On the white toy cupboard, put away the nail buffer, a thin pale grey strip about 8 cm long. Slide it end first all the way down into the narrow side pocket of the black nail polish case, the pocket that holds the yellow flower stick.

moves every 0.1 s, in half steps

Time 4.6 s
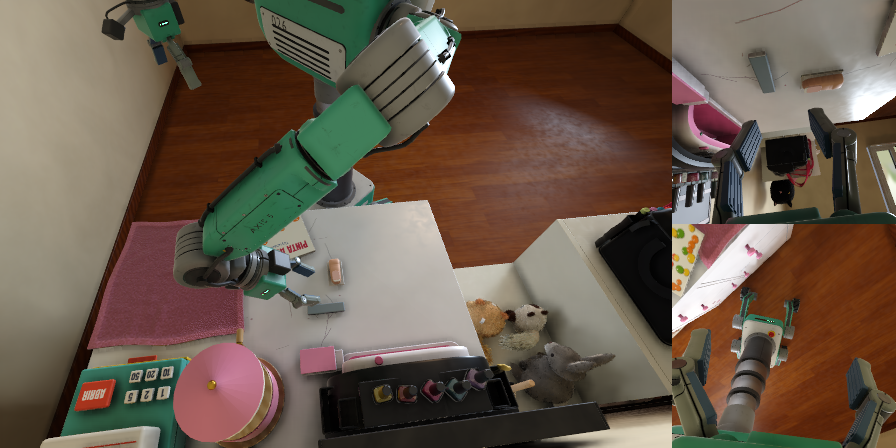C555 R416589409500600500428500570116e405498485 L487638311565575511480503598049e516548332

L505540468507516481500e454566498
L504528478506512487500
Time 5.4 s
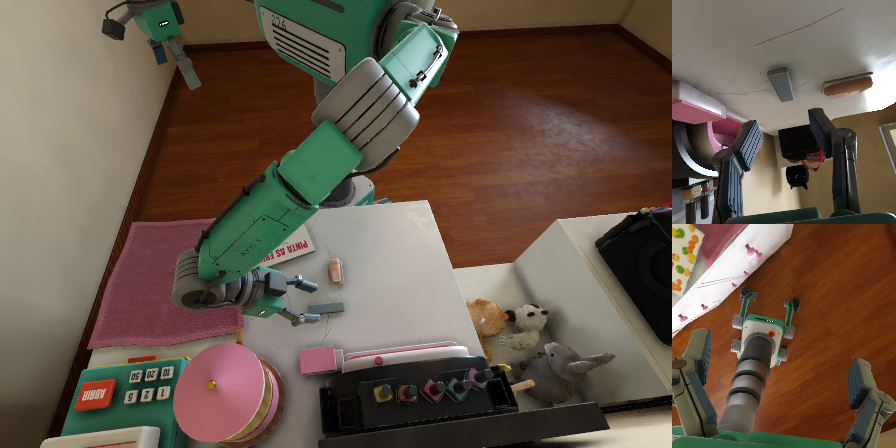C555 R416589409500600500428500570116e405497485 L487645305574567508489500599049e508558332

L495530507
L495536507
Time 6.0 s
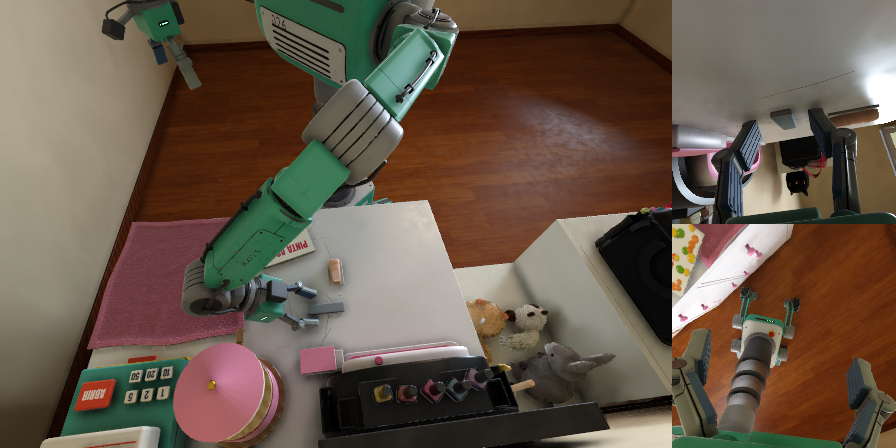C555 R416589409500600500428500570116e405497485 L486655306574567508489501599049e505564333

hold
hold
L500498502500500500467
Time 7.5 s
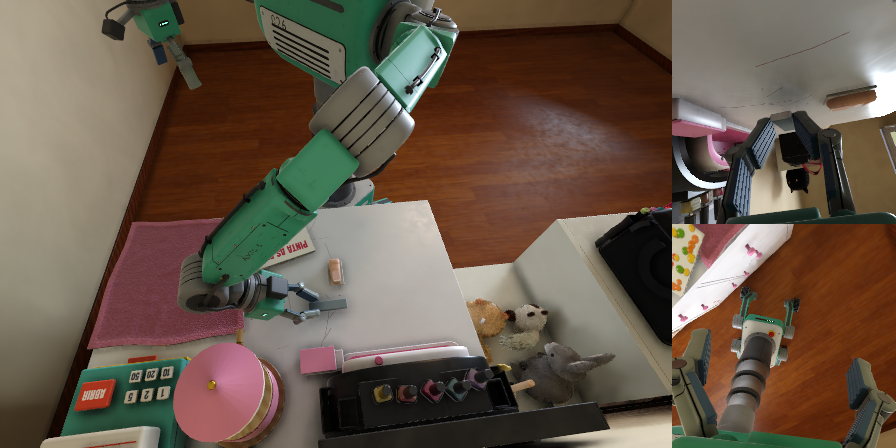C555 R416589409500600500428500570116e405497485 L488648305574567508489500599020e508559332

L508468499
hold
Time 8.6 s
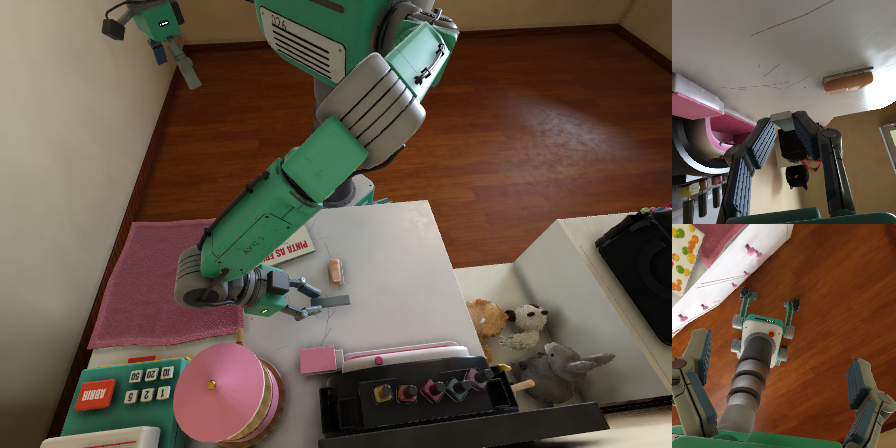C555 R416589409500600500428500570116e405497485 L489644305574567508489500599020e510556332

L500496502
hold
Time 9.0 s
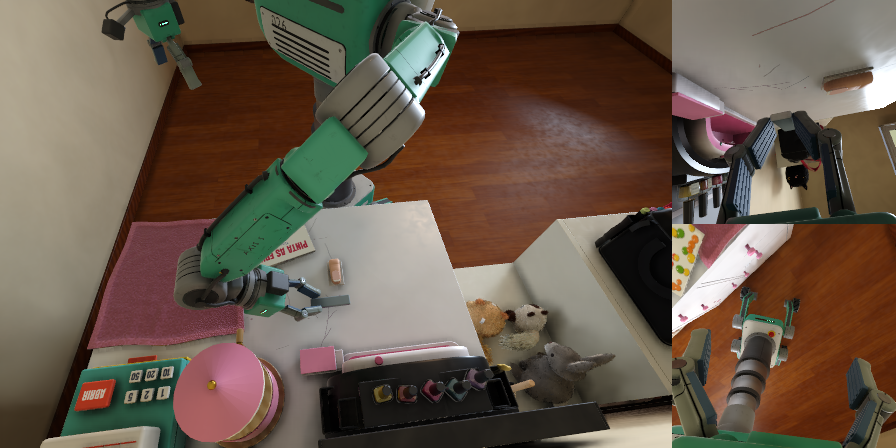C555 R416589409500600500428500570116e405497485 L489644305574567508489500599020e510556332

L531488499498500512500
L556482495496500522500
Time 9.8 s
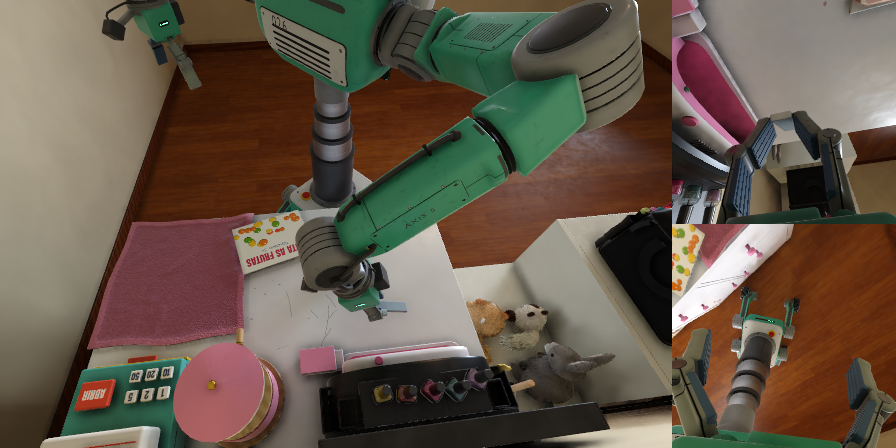C555 R416589408500600500428500570116e405498485 L521636301538593503489501599020e562542331

L591472491496500534500e673544542
L572478494498500526500e639560540
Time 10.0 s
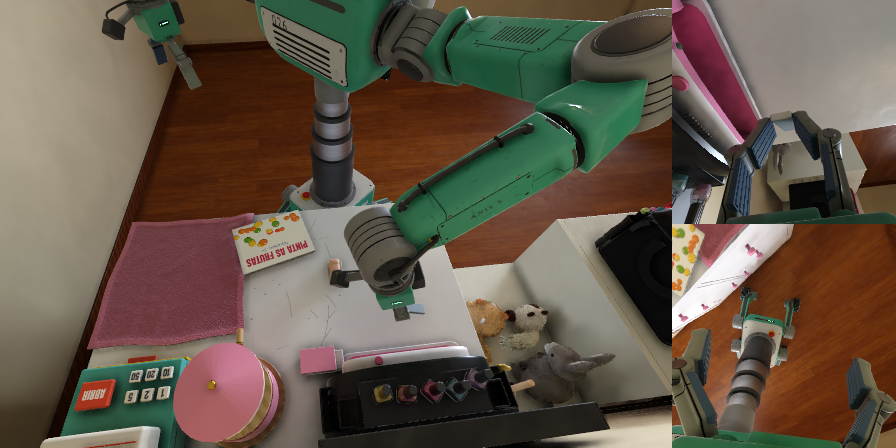C555 R416588409500600500428500570116e405498485 L530633300526597501489501599020e581546336

L551484497499500518500e594556532
L537486498498500512500e567558526
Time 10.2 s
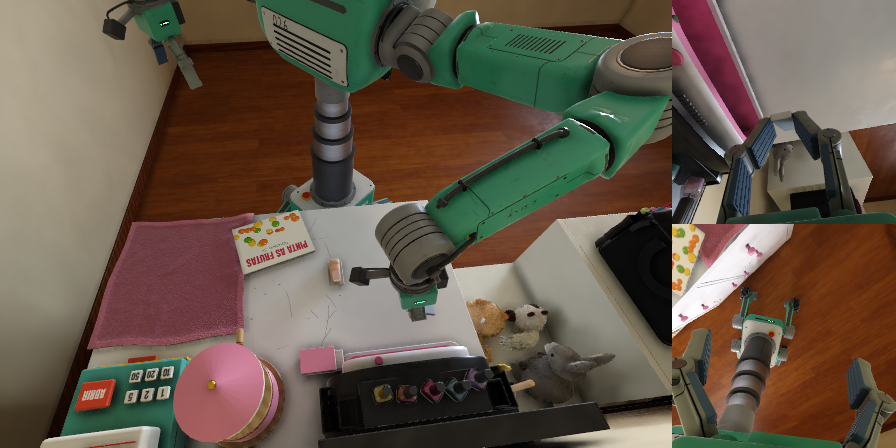C555 R416588409500600500428500570116e405498485 L534632300521598501489501599020e592553340

L535486498498500512500e565586525
L537488498498500512500e562636527
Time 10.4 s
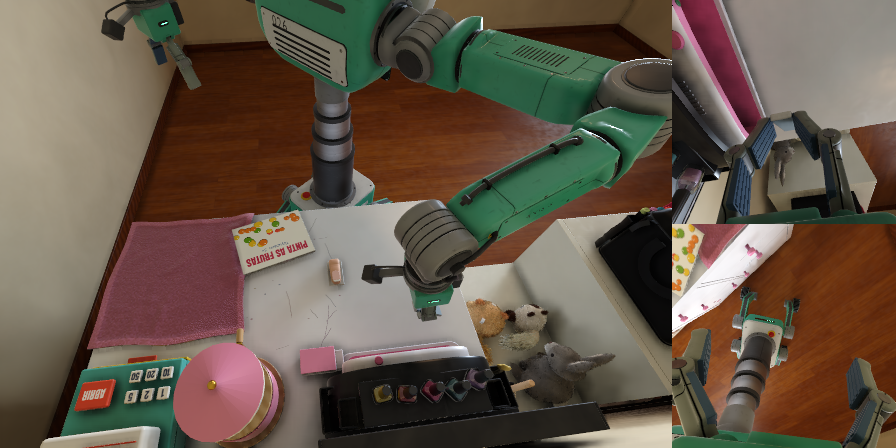C555 R416589409500600500428500570116e405498485 L538631299515599500489501599020e600562343

L537488498498500514500e542686529
L539488497497500516500e522680536
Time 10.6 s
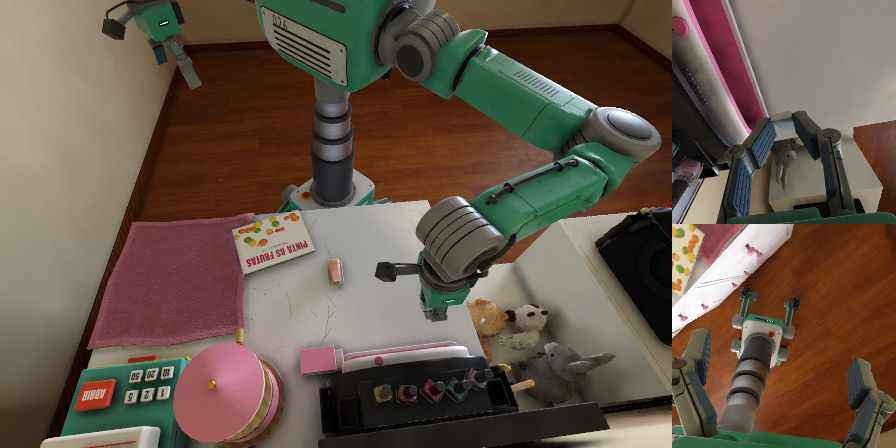C555 R416589409500600500428500570116e405498485 L541630299508600499489502599020e605582346

L549488498499500516500e515624541
L551484497498500514500e518570540
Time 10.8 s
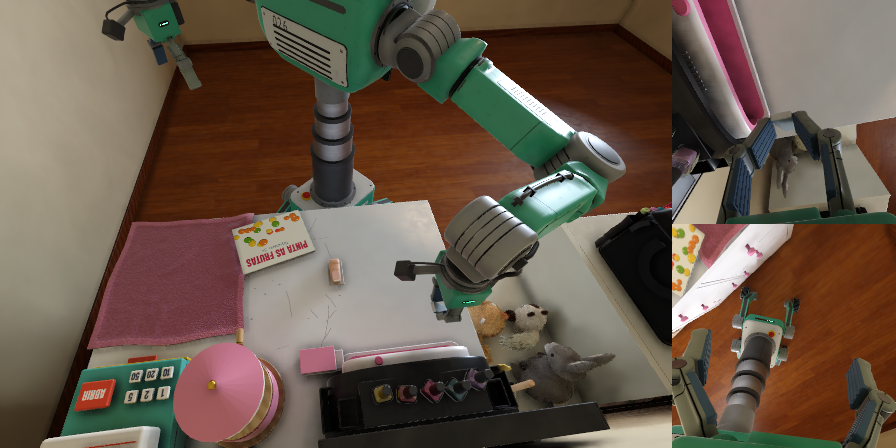C555 R416588408500600500428500570116e405498485 L546629298502600499490501599020e607598351

L560480492497498520500e525544543
L575478486497498528500e534534552
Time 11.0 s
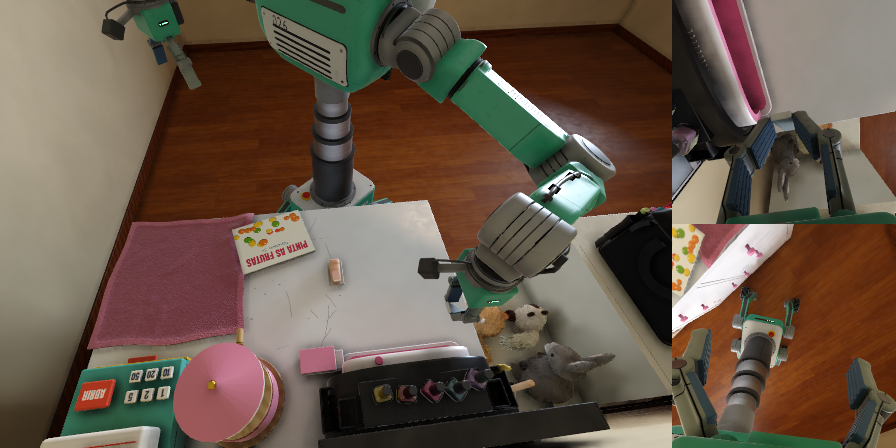C555 R416589409500600500428500570116e405498485 L553627297493600497489502599020e609603355

L584478482496500534500e537524555
L583476478496500534500e532512548
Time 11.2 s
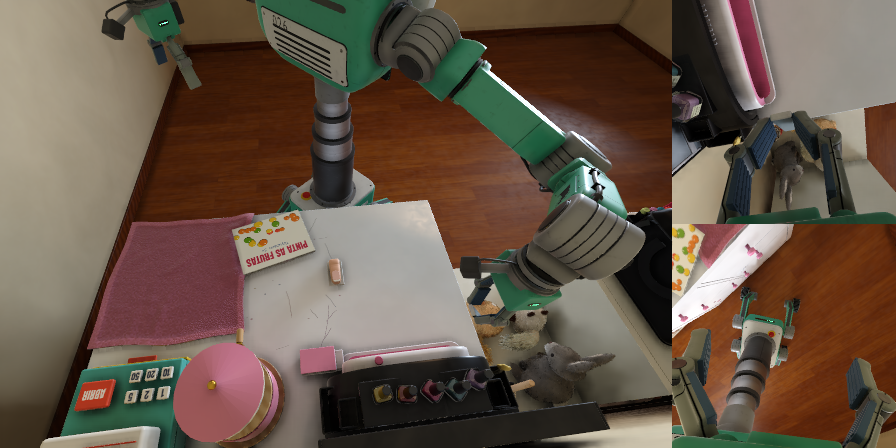C555 R416588409500600500428500570116e404498485 L560626295483599497489502599020e613606362

L576478472496500536500e526502537
L570478467496500536500e522490526
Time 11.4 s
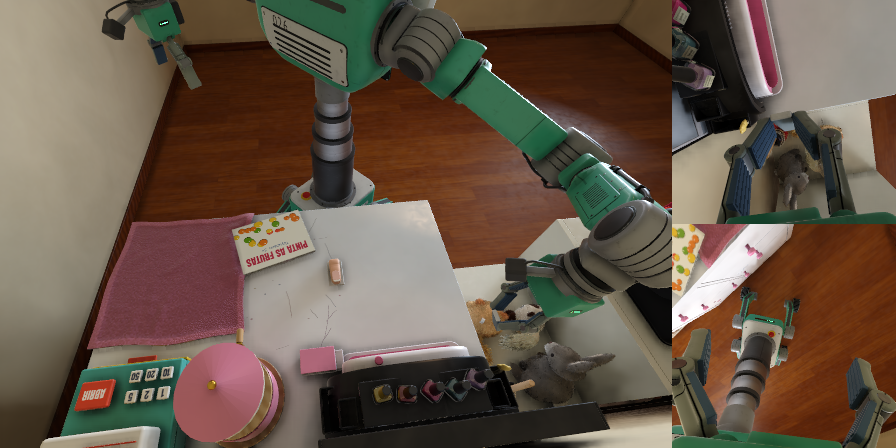C555 R416588409500600500428500570116e404498485 L568624292470595495489501599020e615607366

L560484457494500535500e518478513
L546488445494500535500e509470495
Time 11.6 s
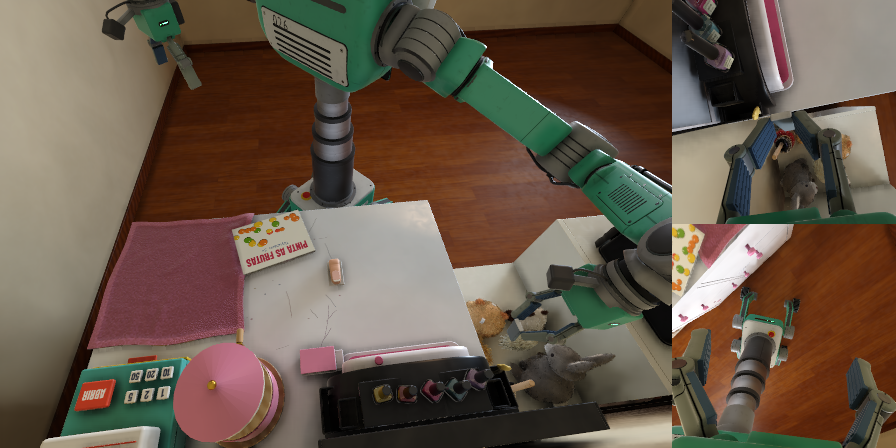C555 R416588409500600500428500570116e404498485 L576622286455589494489501599020e618605368

L530494432494500534500e492474474
L516498419494500534500
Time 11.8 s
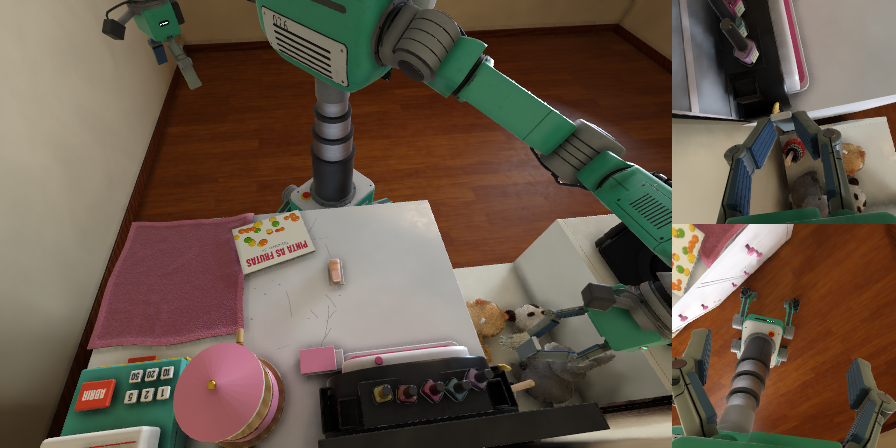C555 R416589409500600500428500570116e404498485 L579622279444583493489502599020e617602365

L507502426495498528500
L503500446497498520500
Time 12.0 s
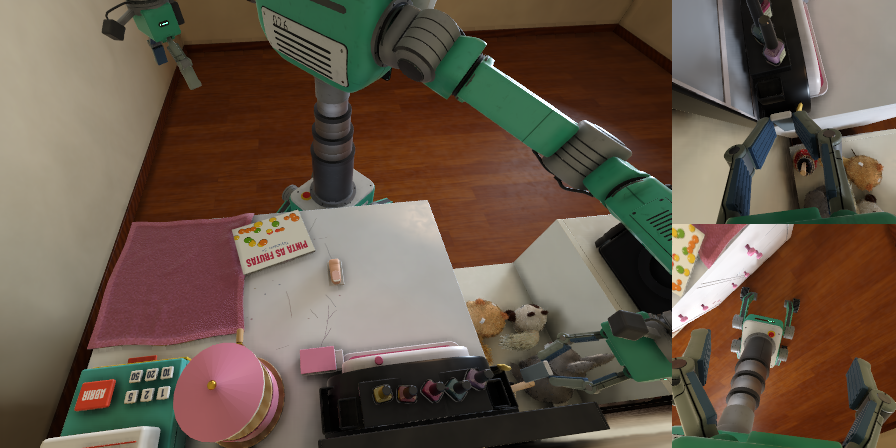C555 R416589408500600500428500570116e404498485 L580623271436577491489502599020e615598360

L503498470496498511500
hold
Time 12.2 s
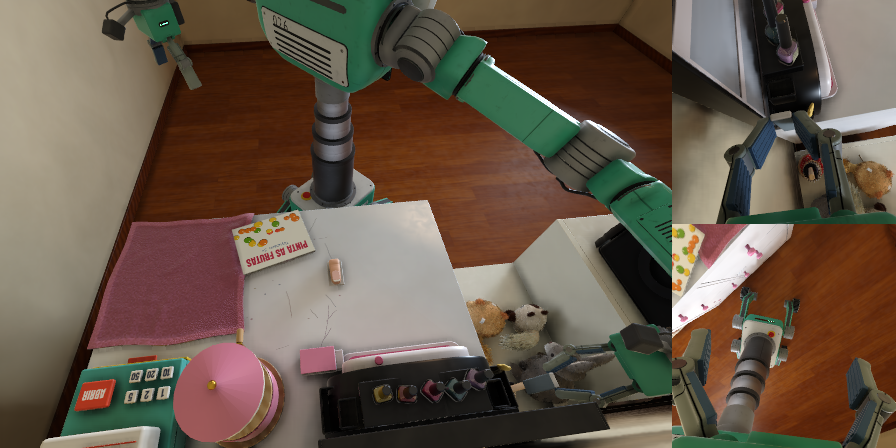C555 R416589408500600500428500570116e404498485 L580623268434574490488502599020e613596358

hold
hold
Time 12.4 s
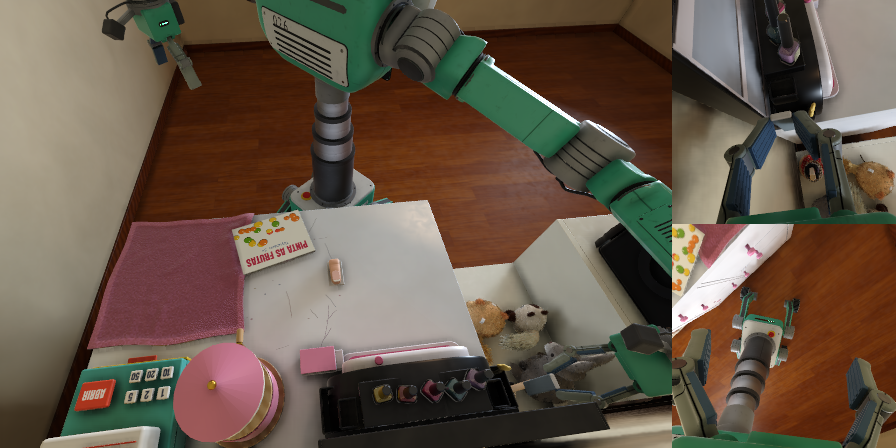C555 R416589409500600500428500570116e404498485 L580623268434574490488503599020e613597358

hold
L497494504
hold
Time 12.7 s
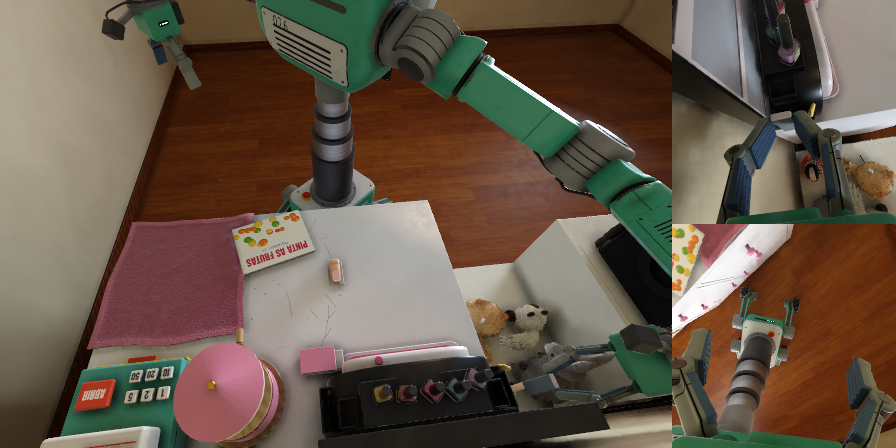C555 R416589409500600500428500570116e404498485 L580623268434574490488503599020e613597358

hold
L499496506
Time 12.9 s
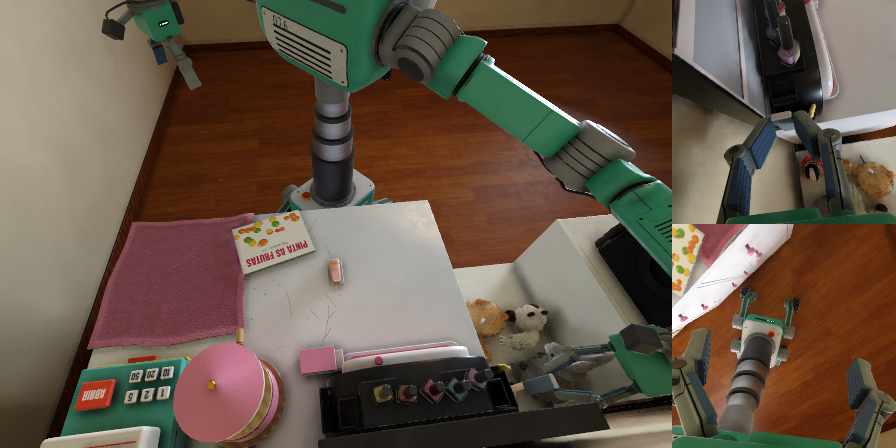C555 R416589409500600500428500570116e404498485 L580623268434574490488503599020e613596358

hold
hold
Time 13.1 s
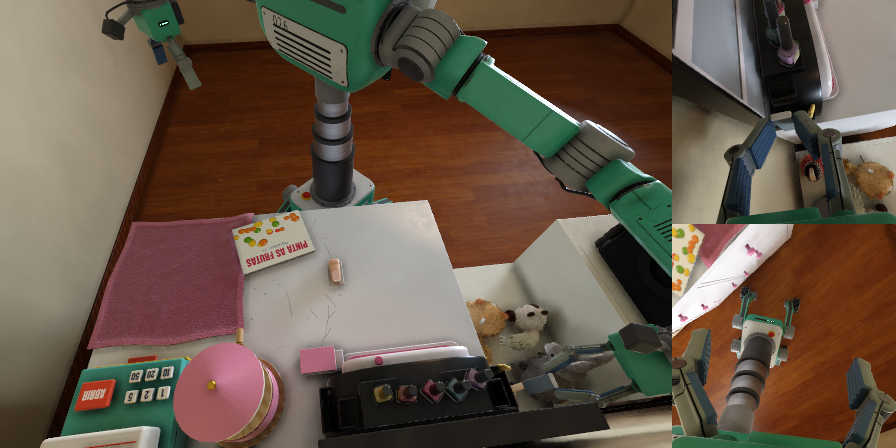C555 R416589409500600500428500570116e404498485 L580623268434574490488503599020e613597358

L481498503500502500500
L465500500
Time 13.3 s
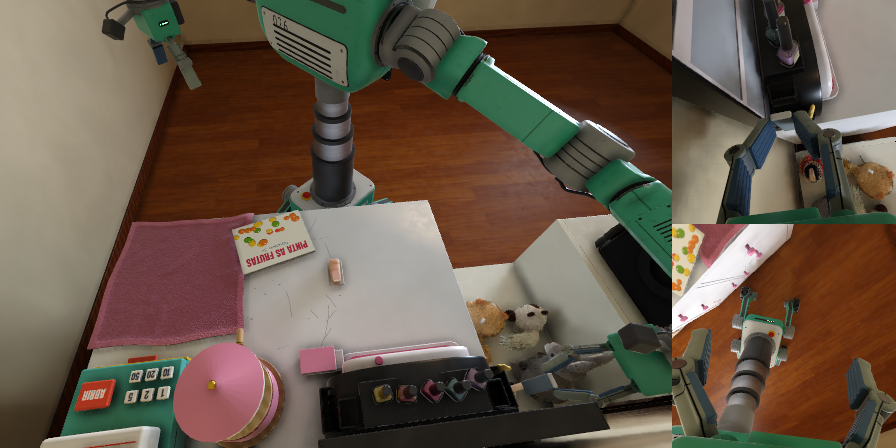C555 R416588409500600500428500570116e404498485 L579623268434574490488502599020e613597358

L467510501
L481520503
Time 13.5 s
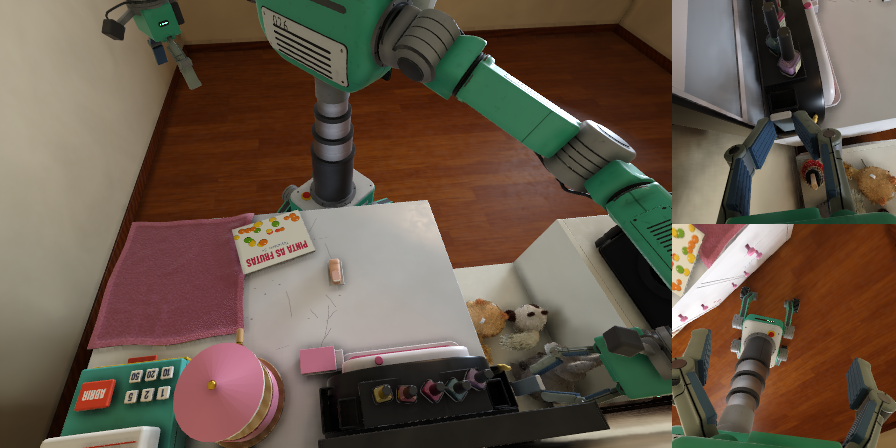C555 R416589409500600500428500570116e404498485 L575624268434575491489502599020e613596357

L495530505
L501534504
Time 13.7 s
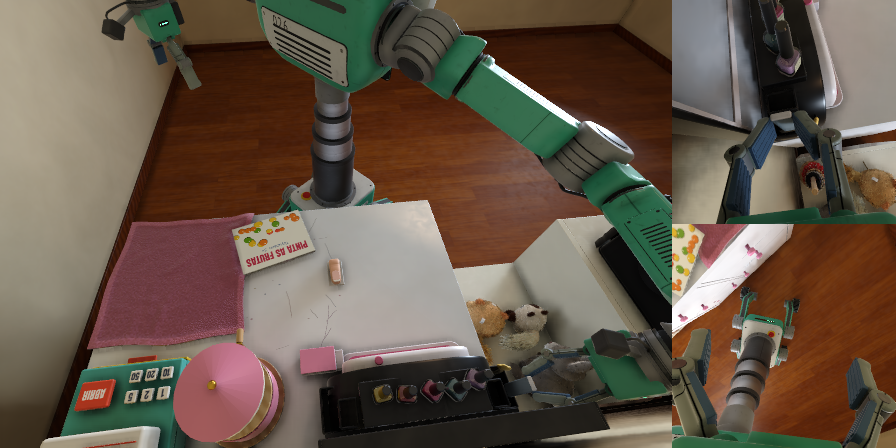C555 R416589409500600500428500570116e404498485 L574628268434574491489502599020e613597358

L504540503
L504542503500500500500
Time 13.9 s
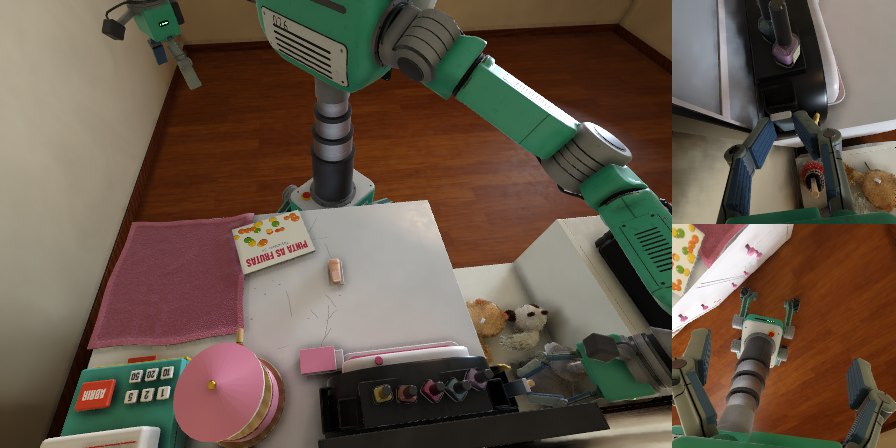C555 R416589409500600500428500570116e404498485 L574632268434574491489502599020e613598358

L501536504
L501526504
